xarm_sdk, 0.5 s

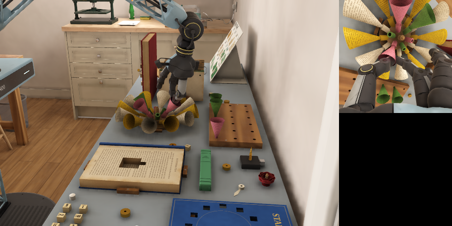R 794 13 930, -20 15 -97, -34 91 21, 0, tips 0 -13 175, 30 95 176, 0 8 178, -30 99 175. Base. Camera 831 -1224 1379, -4 92 -38, 100 4 0
arm.set_servo_cartesian([793.8, 13.4, 929.7, 167.7, -7.3, -157.8])
arm.set_gripper_position(0)
arm.move_thumb(0.0, -12.6, 175.3)
arm.move_index(30.3, 94.8, 176.0)
arm.move_middle(0.0, 8.1, 177.9)
arm.move_ring(-30.3, 99.4, 174.9)
base.move(0.0, 0.0, 0.0)

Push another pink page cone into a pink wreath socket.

arm.set_servo_cartesian([793.6, 13.3, 929.1, 167.7, -7.3, -157.8])
arm.set_gripper_position(50)
arm.move_thumb(0.0, -20.1, 175.5)
arm.move_index(30.3, 100.7, 173.0)
arm.move_middle(0.0, 16.0, 178.0)
arm.move_ring(-30.3, 104.4, 172.0)
